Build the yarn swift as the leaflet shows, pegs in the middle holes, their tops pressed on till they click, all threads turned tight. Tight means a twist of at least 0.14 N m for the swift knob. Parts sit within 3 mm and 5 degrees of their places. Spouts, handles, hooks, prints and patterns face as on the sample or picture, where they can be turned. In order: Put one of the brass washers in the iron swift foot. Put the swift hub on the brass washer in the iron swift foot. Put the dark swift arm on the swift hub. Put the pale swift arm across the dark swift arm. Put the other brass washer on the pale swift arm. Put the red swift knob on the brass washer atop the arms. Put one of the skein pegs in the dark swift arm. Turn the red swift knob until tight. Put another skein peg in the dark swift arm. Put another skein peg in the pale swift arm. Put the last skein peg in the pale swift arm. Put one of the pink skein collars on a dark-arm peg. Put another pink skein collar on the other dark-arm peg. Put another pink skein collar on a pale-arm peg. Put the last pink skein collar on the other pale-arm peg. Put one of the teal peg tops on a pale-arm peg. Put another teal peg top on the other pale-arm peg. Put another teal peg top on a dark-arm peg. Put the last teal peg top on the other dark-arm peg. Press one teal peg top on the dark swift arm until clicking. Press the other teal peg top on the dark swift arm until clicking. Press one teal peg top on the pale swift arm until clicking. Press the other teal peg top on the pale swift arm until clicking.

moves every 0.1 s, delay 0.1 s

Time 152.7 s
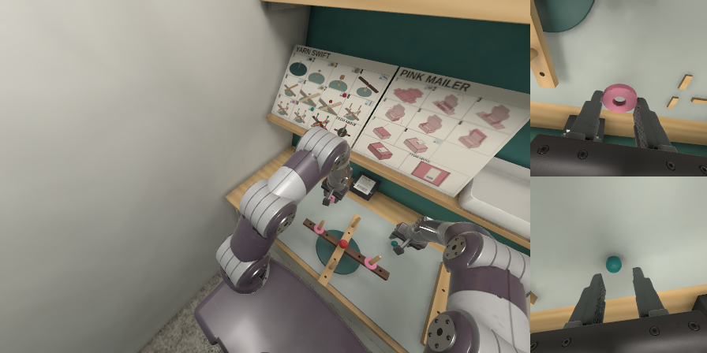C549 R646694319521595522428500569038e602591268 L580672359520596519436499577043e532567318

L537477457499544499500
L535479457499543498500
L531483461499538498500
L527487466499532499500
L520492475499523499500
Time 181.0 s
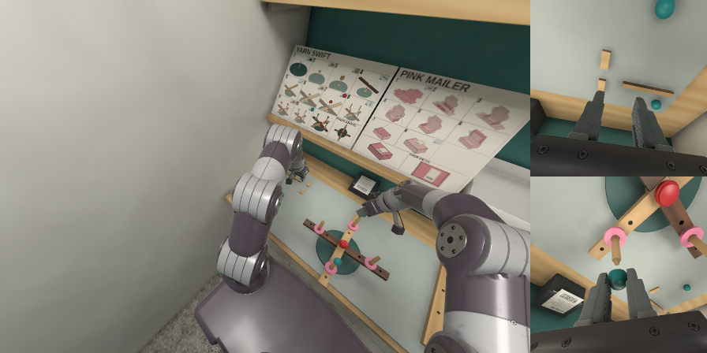C549 R601662334491596528404500471023e581569265 L548682401527592530424501565039e515577337

L490523553509493494500
L490522551508493494500
L491518543507494495500
L493512531506496497500
L497506517504497498500
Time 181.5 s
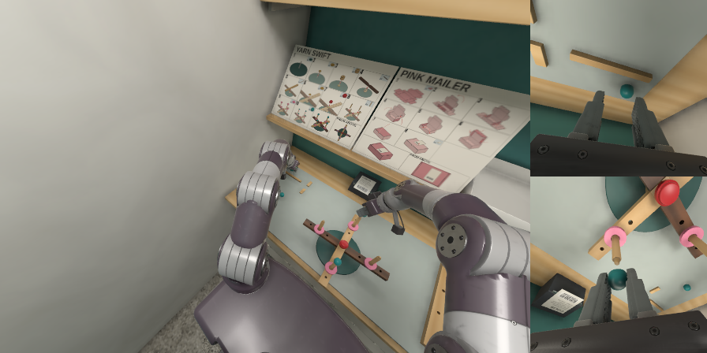C549 R601662334491596528404500471023e581569265 L543693428531584545417501556039e510602350

L499502506
hold
L500499499501500500500
hold
hold
hold
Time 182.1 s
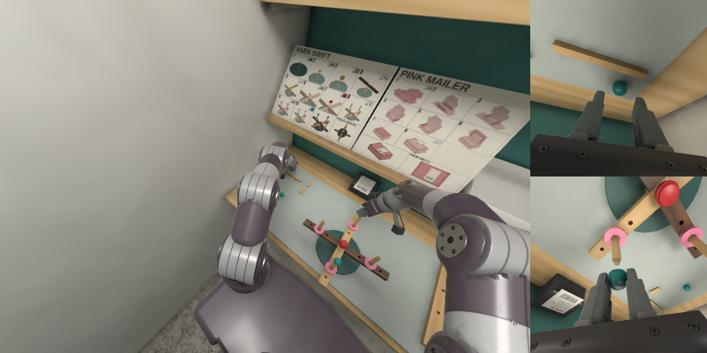C549 R601662334491596528404500471023e581569265 L543694431531583547417500555039e510604351

hold
R500499497 L501498497
hold
hold
hold
R500506500 L501505503
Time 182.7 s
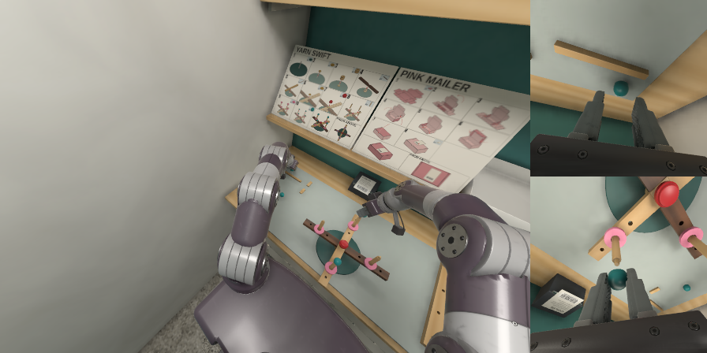C549 R601662334491596528404500471023e581569265 L543694430531583547417500555039e510604350

R500513500 L503512508
R500514500 L504517510
R500510499 L506517510501500500500
R500507498 L505513507
R500506497 L504509504
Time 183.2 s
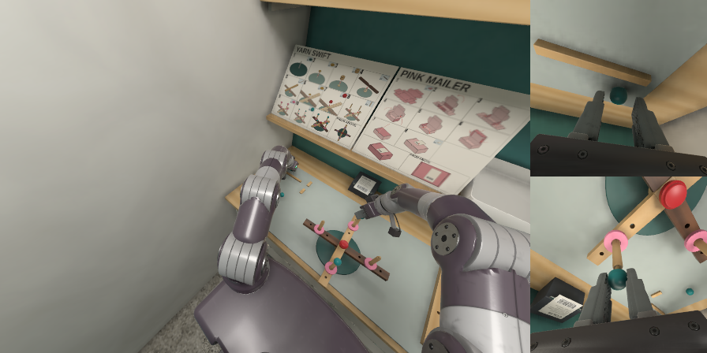C549 R601668334491596528404500471023e582572267 L545701435531583547417500555039e511612353

R500504498 L502504501
hold
hold
L500498499500500500461
R500499498
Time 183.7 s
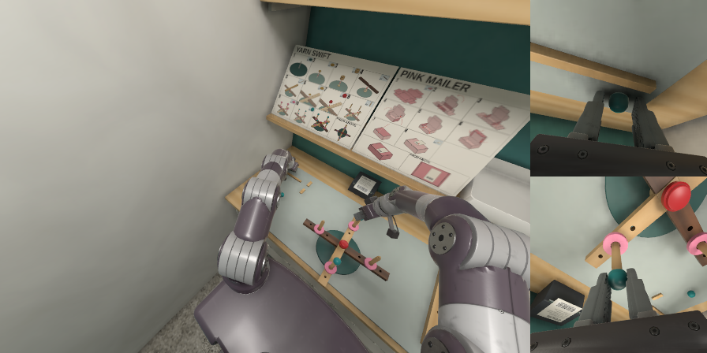C549 R601670334491596528404500471023e582573268 L546704436531582547417500555039e512617354

hold
L500499498
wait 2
R500499499501500500515
hold
R500499498500500500500
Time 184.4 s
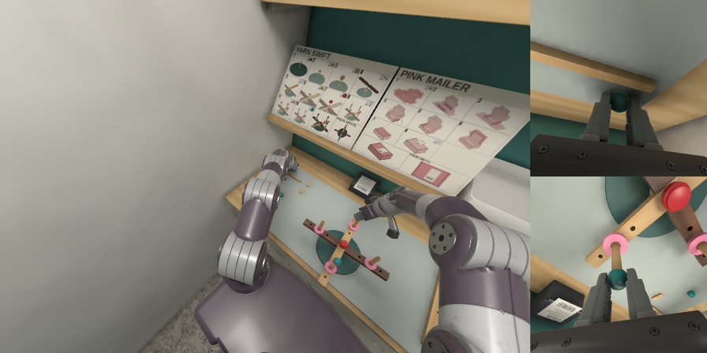C549 R601670334491596528404500471034e582573268 L546704437531583547417500555024e512617354

hold
R500495497 L498495496
R501487495 L496488492
R504481491500503500500 L497478487
R507481485499507499500 L500469482
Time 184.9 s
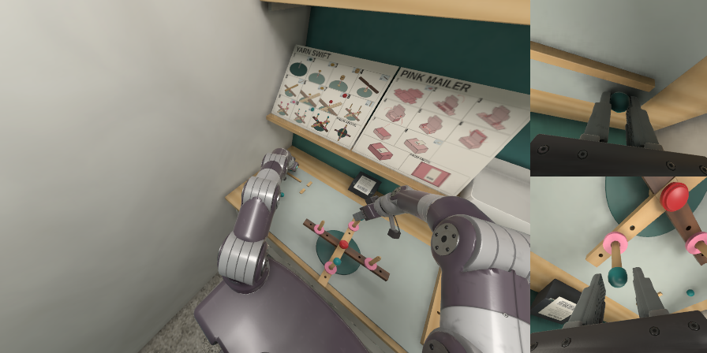C549 R601668333491596528404500471038e582571266 L545702435531583547417500555024e511614353

R514485477497513499500 L507462476499500501500
R524490467495519499500 L513458470498500501500
R531495460494524500500 L517457465498500501500
R535499455493527500500 L519459463497500502500
R536501453493527501500 L520462460497500502500
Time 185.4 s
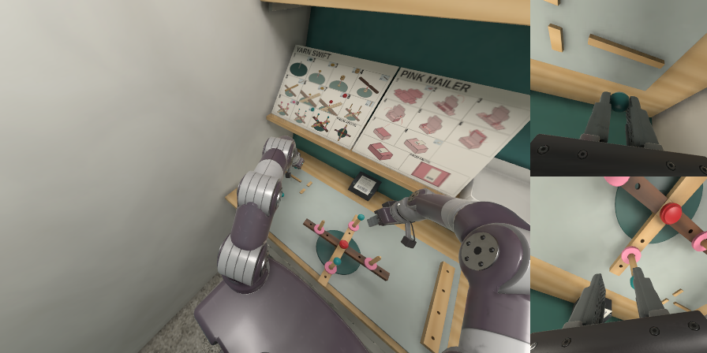C549 R610661321499597524400500498038e583563258 L549683423530583547416500555024e514591345

R536503453493527501500 L521464458496500502500
R535504453493528502500 L522467456496500502500
R535506453494528502500 L522471455496499502500
R535506454494528502500 L522474453497499502500
R534506454494528503500 L523477451497499502500
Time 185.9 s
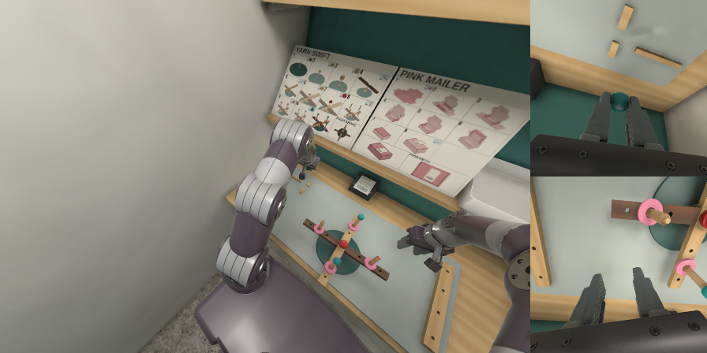C549 R630663295505599510414499550038e592562249 L561665399526587542416500554024e520566329

R532506456495526504500 L524480450497499501500
R530506460496523504500 L524483449
R524505467496519503500 L524486447499499500500
R516503476497514502500 L524489447e508488470
R509501486498508501500 L523493447500499500500e508492471
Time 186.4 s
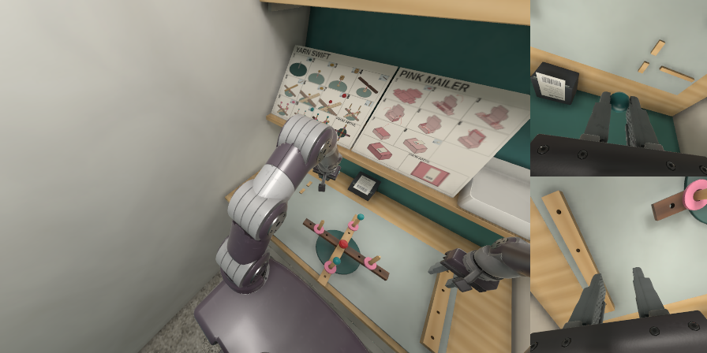C549 R645666275500600501441499581038e601564244 L573656373524588540415500552024e523557312

L522495447500499499500e508494471
R500500499500501499500e500502500 L522498447501499499500e505499471
L522499447502499498500
L521501446502499498500
L521502446502499498500
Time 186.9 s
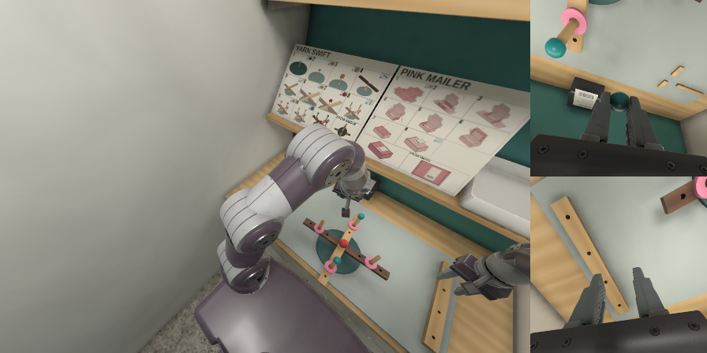C549 R647665273500600501446500584038e601563243 L584653349524587543414499551024e525555300

L521505446502499498500
L521507447503500497500
L521508447503500497500
L520508447502499498500
L519508447501499498500
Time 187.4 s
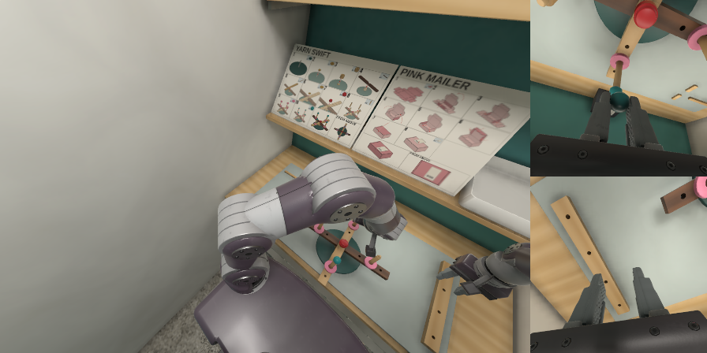C549 R647665273500600501445500584038e601564244 L595656321526584548413499549024e530560286

L518508449
L514506457500500499500
L510504468
L506502481500500499500
L502500492
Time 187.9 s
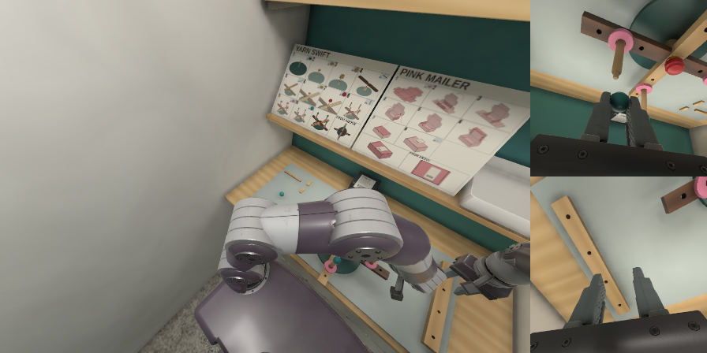C549 R647665273500600501445500584038e601564244 L603660297527583550412499548024e537566274

hold
hold
hold
hold
hold
R497499501 L498499501
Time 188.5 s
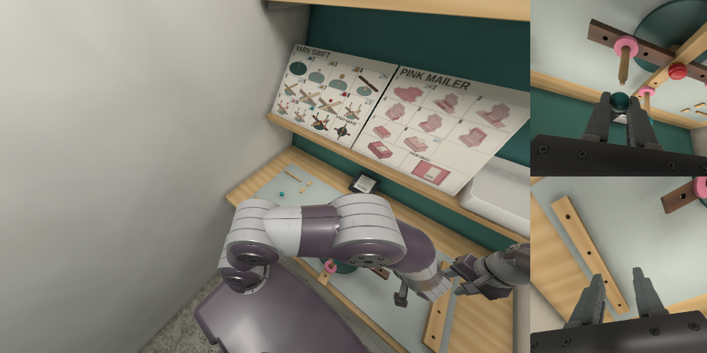C549 R647665273500600501445500584038e601564244 L604660296527582550412500548024e537566274

hold
hold
hold
hold
L499506502
L500513504
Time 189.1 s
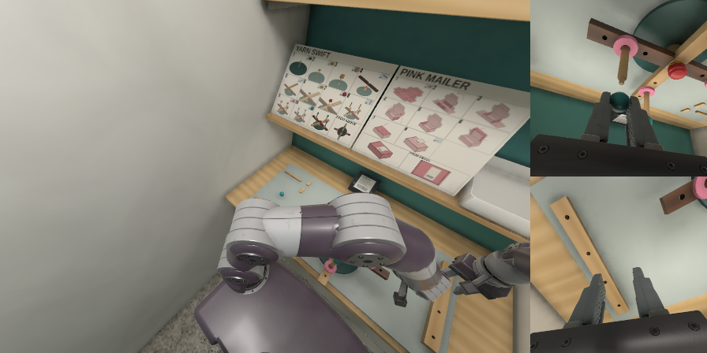C549 R646665273500600501445500584038e601564244 L604660297527582550412500548024e538566274

L500513503
L499510501
L498508500
L498508500
hold
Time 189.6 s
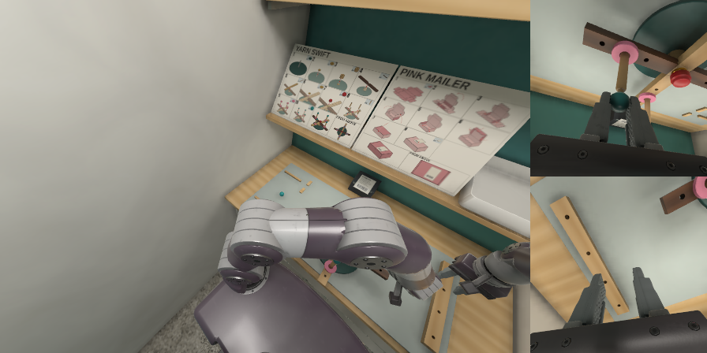C549 R646665273500600501445500584038e601564244 L604667298527582550412500548024e540570274

hold
hold
L498500500500500500515
hold
hold
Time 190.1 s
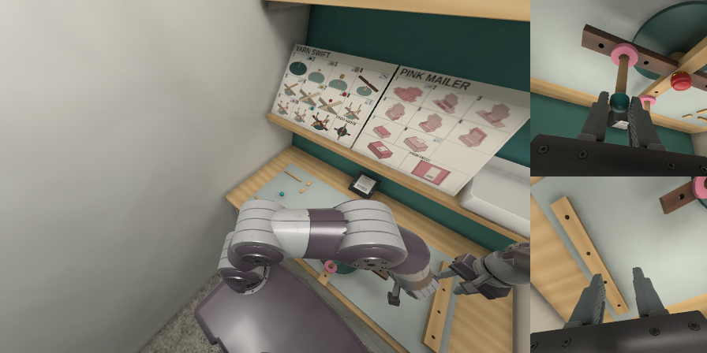C549 R646665273500600501445500584038e601564244 L604668298527582550412500548039e540570274

hold
L498496498
L495489494
L492483493
L487480498498499501500
L481481509496499502500
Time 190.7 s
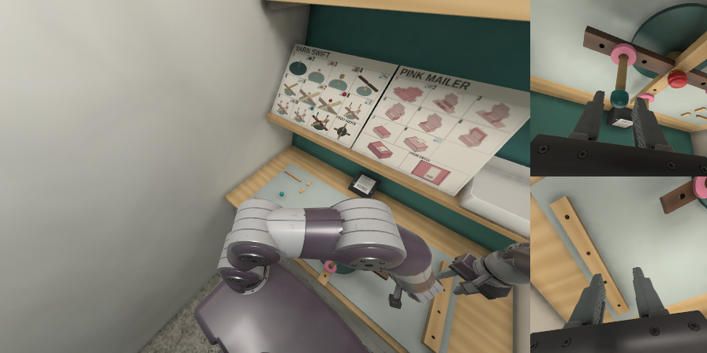C549 R646665273500600501445500584038e601564244 L602663296527583550412500548039e536566274

L473484525495499503500
L466488537494499504500
L463493543493498504500
L462498545492498504500
L462503546492498505500
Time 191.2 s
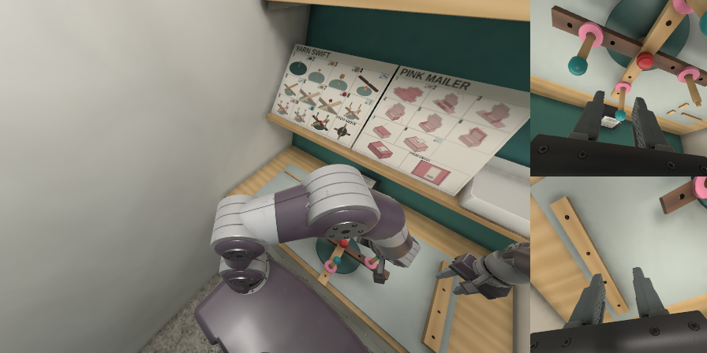C549 R646665273500600501445500584038e601564244 L587657311522589540411501546039e525556285

L462506546493498505500
L462510545493499505500
L462513545493499504500
L463515545493498504500
L463517544493498504500
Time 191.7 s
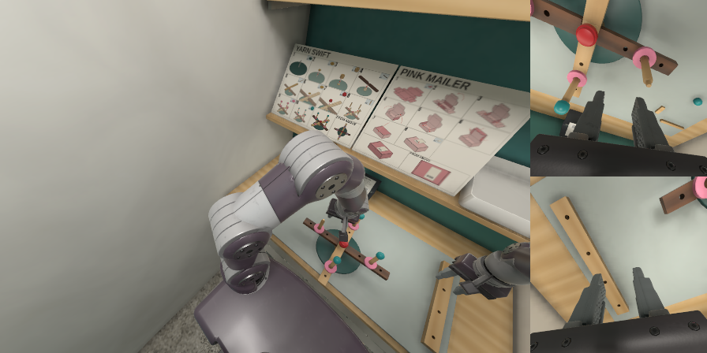C549 R646665273500600501445500584038e601564244 L570661332515595529411500545039e521554296

L463519543494499504500
L463522543494499504500
L464523542495498503500
L465525542495498503500
L464526541495499503500
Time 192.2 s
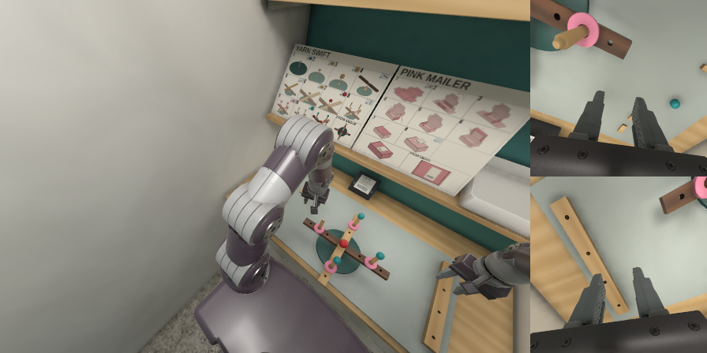C549 R646665273500600501445500584038e601563244 L552672354508598516410501543039e521558315

L464527540495499503500
L465528540495498503500
L466527539495498504500
L467526537495499503500
L470523533496499503500
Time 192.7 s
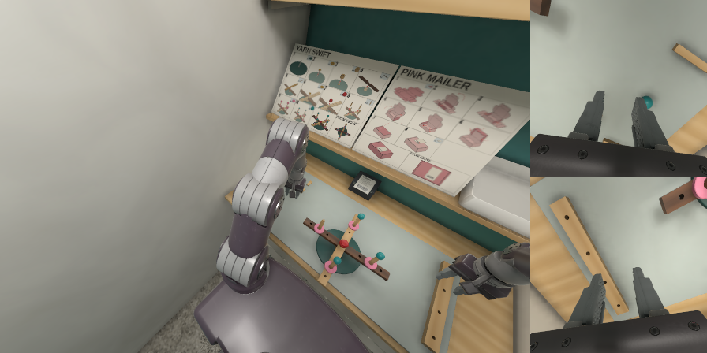C549 R646665273501600501445500584038e601563243 L535686375503600505409501540039e516572335

L477517525497499502500
L485511515498499502500
L493504506
hold
L499499499
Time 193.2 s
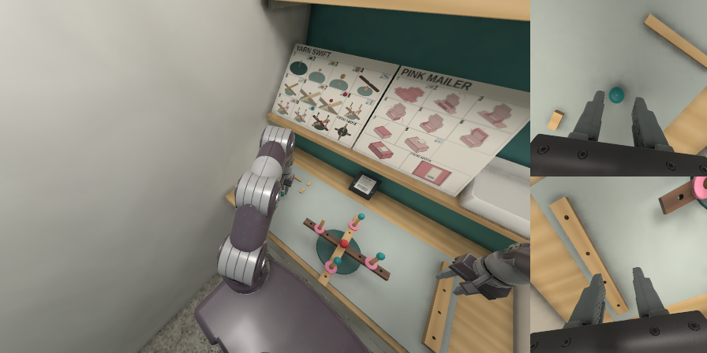C549 R646665273501600501445500584038e601563243 L525694386500600499408500539039e512583345

R500499499
hold
hold
L501504500
L503511500501501499500
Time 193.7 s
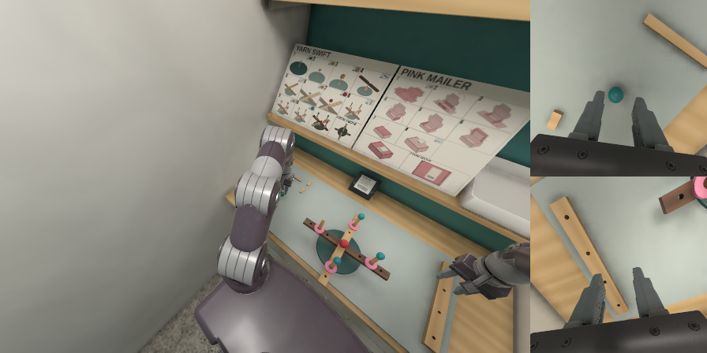C549 R646665273501600501445500584038e601563243 L525694386500600500408500539039e511583345

L503516500
L502517500
L500515500
L499511499
L499506499
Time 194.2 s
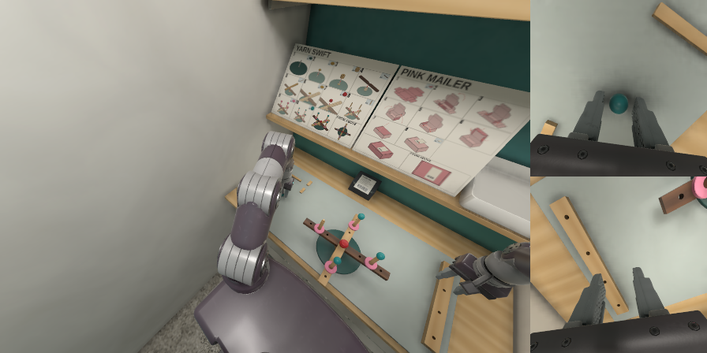C549 R646665273501600501445500584038e601563243 L526703387500600500408500540039e513590348

hold
hold
L500499499500500500461
hold
hold
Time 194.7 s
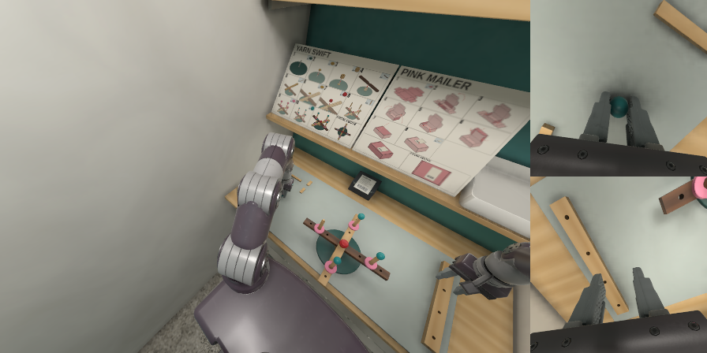C549 R646665273501600501445500584038e601563243 L526704387500600500408500540024e513590348

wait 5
L500499499
hold
hold
L500491498
L501482497500501500500
L506474490500505500500
L511470481500508500500
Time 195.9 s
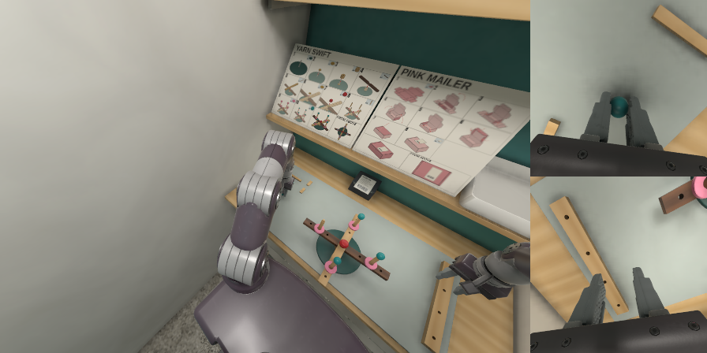C549 R646665273501600501445500584038e601563243 L526699386500600500409500541024e513587347

L517468473500510500500
L522467466499511501500
L524468462498512501500
L525469461498512500500
L525471461499512500500e511473472
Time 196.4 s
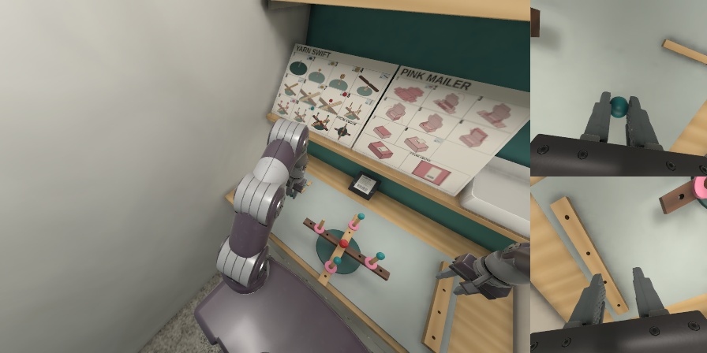C549 R646665273500600501445500584038e601563243 L537683370500600500419499558024e517572335

L525471460499512500500e511475471
L525472459499512500500e509477469
L525474459499512500500e507481469
Re499504499 L526476458499512499500e507482470
L527478457499512499500
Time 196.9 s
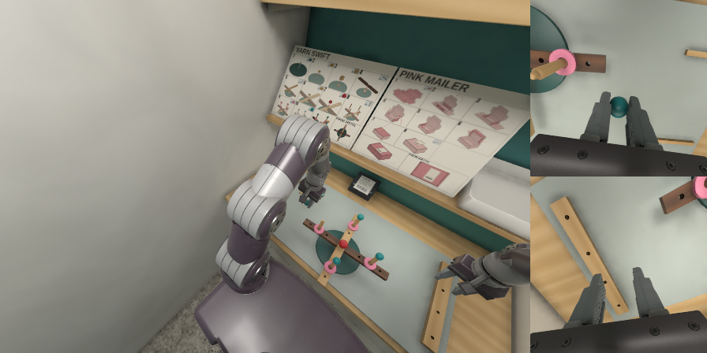C549 R646667273500600501445500584038e602564244 L550670350499600500433499574024e521560318

L525480459499512500500
L523483463500510500500
L518488471499507499500
L512493480499505499500
L506496490
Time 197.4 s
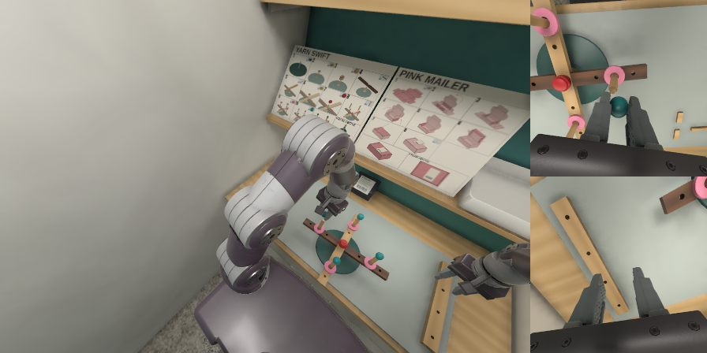C549 R646666273500600501445500584038e601565244 L562662331500600500447500585024e524553304

hold
hold
hold
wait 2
L498500499
hold
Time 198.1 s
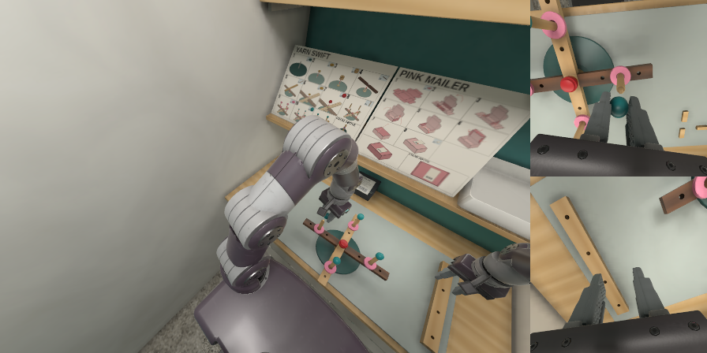C549 R646666273500600501445500584038e601565244 L562661330500600500448500585024e524553304

hold
L499499500
hold
L499500500
L498506500
L496511500
L496513500
L497511500
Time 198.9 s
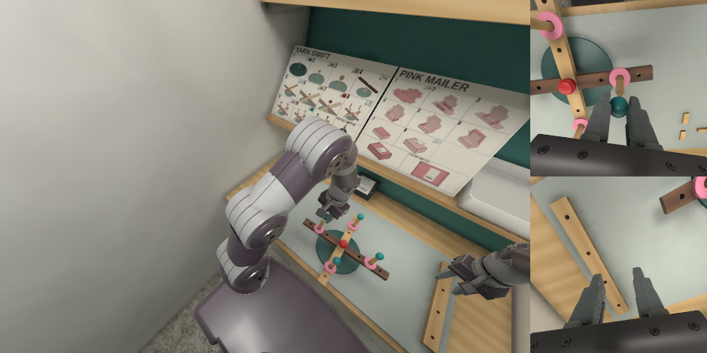C549 R646666273500600501445500584038e601565244 L562664330500600500448500585024e525554305

L498509500
L498507500
L499507500
L499506499
L499503499
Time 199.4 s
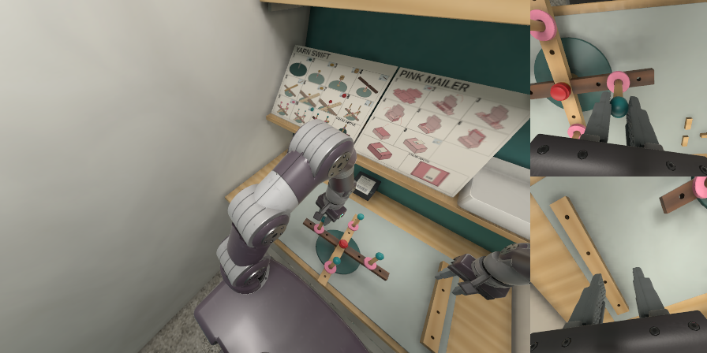C549 R646666273500600501445500584038e601565244 L561669331500600500448500585024e527556307

hold
hold
L499500500500500500515
hold
hold
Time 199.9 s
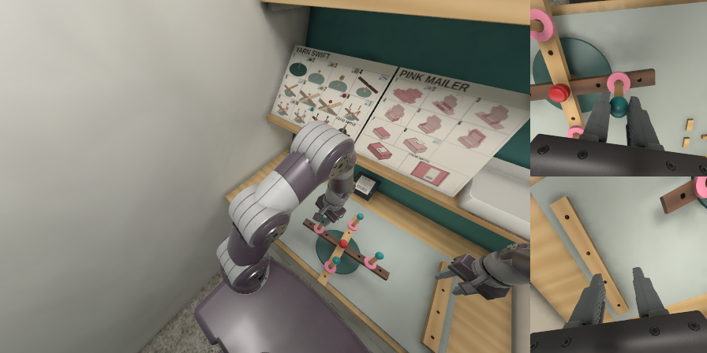C549 R646666273500600501445500584038e601565244 L561670330500600500448500585038e528557307

hold
R495498501500499500500 L499495499
R489497505500496500500 L499490499
R479495510500493500500 L499485500
R468493515500490500500 L499483500
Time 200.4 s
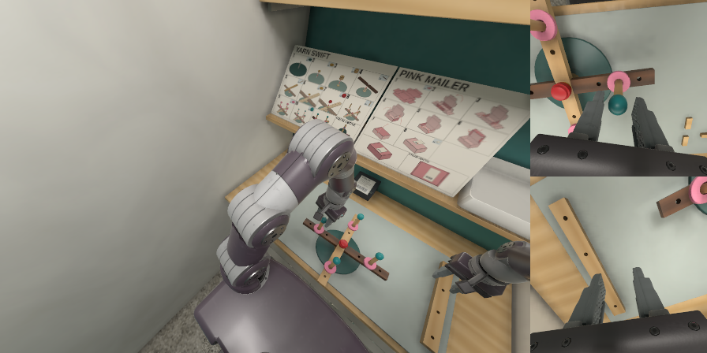C549 R642666276500600501441500581038e598563244 L561667330500600500448500585039e526555306

R461490520499487500500 L500484501500500501461
R456490522499485501500 L502486502500500500500
R454491524500485501461 L504490503
R453492523500485501500
R455494523500485501500
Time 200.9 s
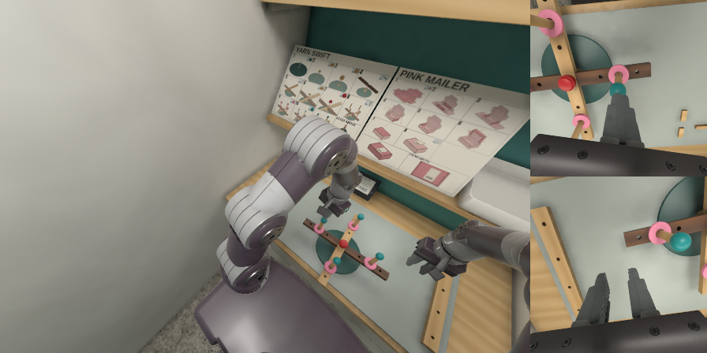C549 R623662286501600500424501565012e588559247 L563661331500600500448500585000e524553304

R458497521500486501500
R465500517500488501500
R475501512501492501500
R486501507501495501500
R494501503
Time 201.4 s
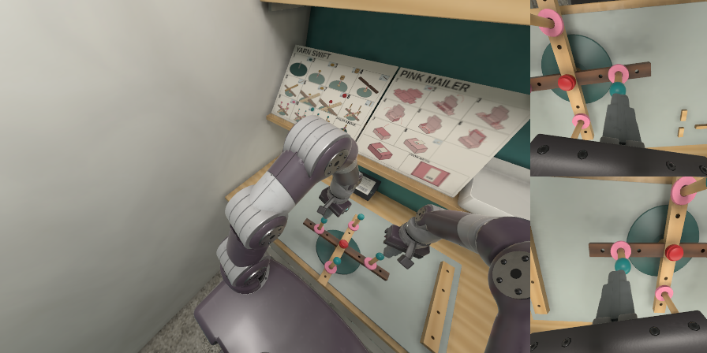C549 R606661295500600500412500548000e579557251 L563661331500600500448500585000e525553304

R498500500
hold
hold
hold
R498504497 L497504497
R497509496 L496508496
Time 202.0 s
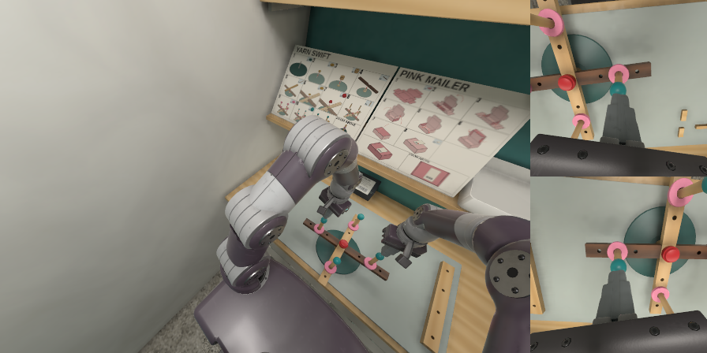C549 R605661296500600500412500547000e579557252 L563661331500600500448500585000e524553304

R497510496 L496509496
R498508498 L498508498
R500507498 L498508499
R500508498 L498508499
R500511499 L498511499
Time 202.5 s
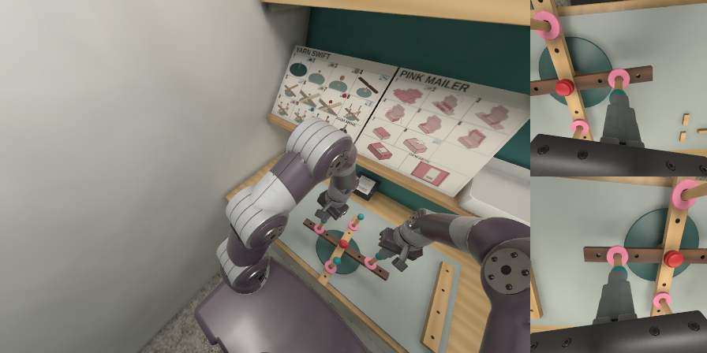C549 R605665295500600500412500547000e580559253 L562665331500600500448500585000e526554305

R500514499 L499513500
L499514500
hold
hold
R500505499 L500505500
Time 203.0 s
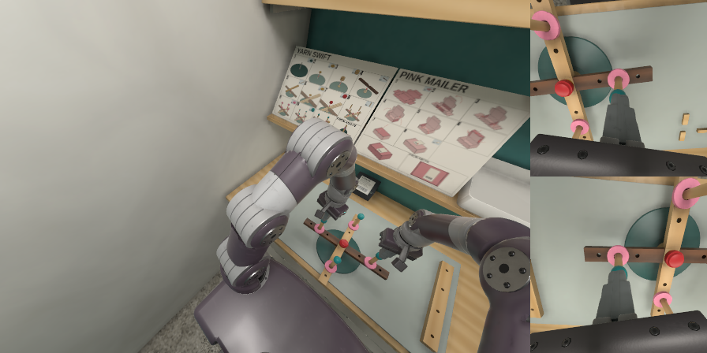C549 R606666296501600501412500547000e581559254 L563666332501600501448500585000e527555307

R500496499 L500496500
R497486500499499500500 L505486501499501500500
R489477500500497500500 L511478501501503499500
R472480497500494500500 L525481501502506497500
R458489496500492500500 L540490502502509496500
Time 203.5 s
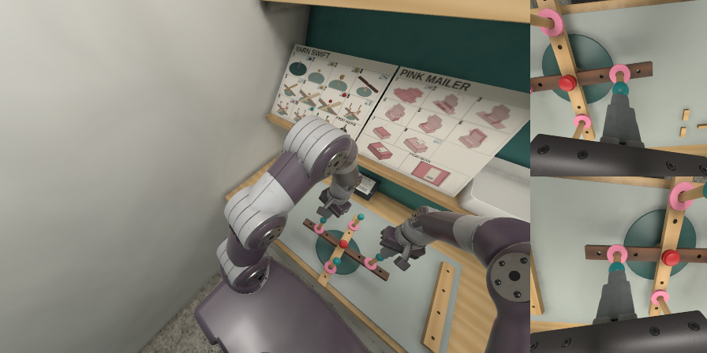C549 R602661294500600500411500546000e576556249 L564660331501600501449500586000e523552303

R450498497500491500500 L551498504502510495500
R447504498500490500500 L556504505502510495500
R447507497500490501500 L555506505502509494500
R450507496500491501500 L551506504502509494500
R461506496500493501500 L539504503502507495500
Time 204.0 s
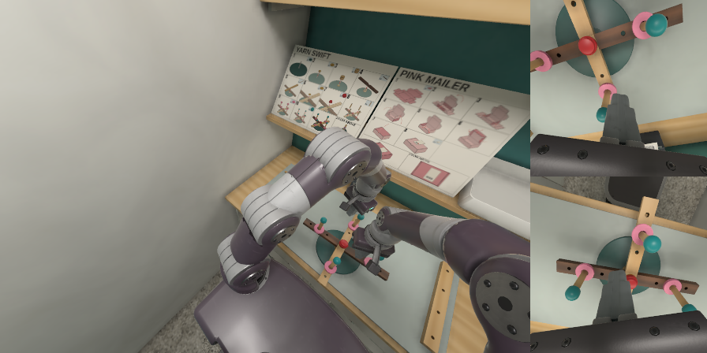C549 R578660294501600500405501530000e565552247 L589660333508600503464500593000e536560305

R474504498500496501500 L525503502502505496500
R486502499500498501500 L513501501
R495501499
L500500499
hold
